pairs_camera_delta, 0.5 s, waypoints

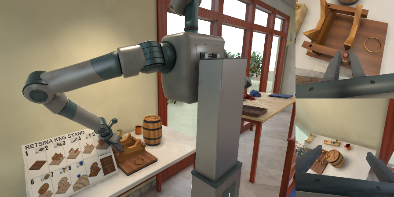R 324 -254 1347, -78 57 26, 44 21 87, 128. L -175 318 1040, 29 68 67, 89 8 -46, 24. Base. Camera 636, -3 -98 -21

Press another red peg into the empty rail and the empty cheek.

R: position x=+1 y=+0 z=+0 | L: position x=-7 y=-78 z=+3 rotation rx=-3.1 ry=-10.2 rz=-2.9 grip=+3 | base forward=+0 left=+0 turn_left=+0.0
